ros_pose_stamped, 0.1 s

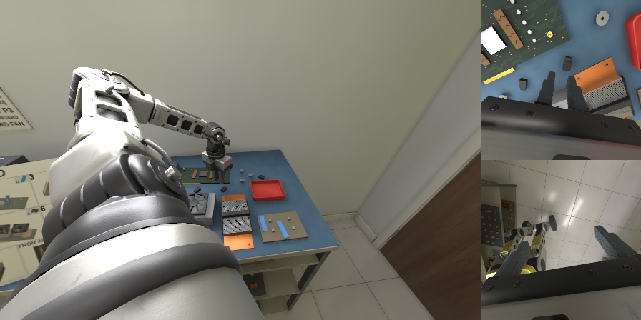R 280 -356 1143, 0 0 -100, 0 -100 0, 110. L 278 531 916, 0 0 -100, 34 -94 0, 21. Base. Head 57 36. Camera 87 74 1362, 44 68 -58, 84 -54 0
right_pose: {position: {x: 0.2797, y: -0.3560, z: 1.1428}, orientation: {x: -1.000, y: 0.000, z: 0.000, w: 0.000}}
right_gripper: {position: 0.1100}
left_pose: {position: {x: 0.2779, y: 0.5314, z: 0.9160}, orientation: {x: -0.985, y: -0.175, z: -0.002, w: 0.000}}
left_gripper: {position: 0.0210}
base: {forward: 0.0000, left: 0.0000, turn_left: 0.000}
head: {pan: 1.000, tilt: 0.620}

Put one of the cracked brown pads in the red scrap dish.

right_pose: {position: {x: 0.2798, y: -0.3559, z: 1.1427}, orientation: {x: -1.000, y: 0.000, z: 0.000, w: 0.000}}
left_pose: {position: {x: 0.2830, y: 0.5875, z: 0.9140}, orientation: {x: -0.949, y: -0.315, z: -0.002, w: 0.001}}
base: {forward: -0.0001, left: 0.0000, turn_left: 0.000}
head: {pan: 0.997, tilt: 0.620}
